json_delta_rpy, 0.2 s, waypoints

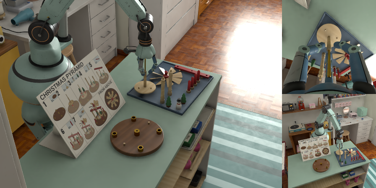R 421 165 130, -1 0 -100, 1 100 0, 28, tips 0 -20 147, 20 12 147, -20 12 147. Base. Camera 1080 -1228 1114, -36 73 -59, 90 44 0

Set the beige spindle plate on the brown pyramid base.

{"arm": {"position": {"x": 0.2, "y": 0.1, "z": -2.0}, "rotation": {"roll": 0.0, "pitch": -0.3, "yaw": 0.5}, "grip": 0.07, "thumb": {"thumb_x": 0.0, "thumb_y": 6.0, "thumb_z": 0.0}, "index": {"index_x": -10.0, "index_y": -6.0, "index_z": 0.0}, "middle": {"middle_x": 10.0, "middle_y": -6.0, "middle_z": 0.0}}, "base": {"forward": -0.7, "left": 0.2, "turn_left": 0.0}}
